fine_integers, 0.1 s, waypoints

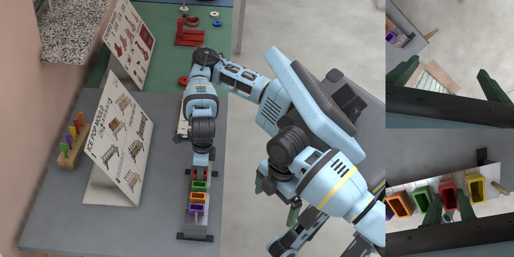R 386 -306 105, 0 -1 -100, -62 -79 1, 28. L 426 71 364, 0 0 -100, 0 100 0, 110. Base. Camera 1026 578 1316, -41 -61 -68, -84 55 2
38624,-30645,10531,29604,-10234,67,2788,42650,7052,36402,1,-31414,5,11000,0,0,0

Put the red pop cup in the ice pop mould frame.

38619,-30606,10067,29609,-10236,86,1985,42639,7061,36407,0,-31415,5,11000,-8,-9,-5
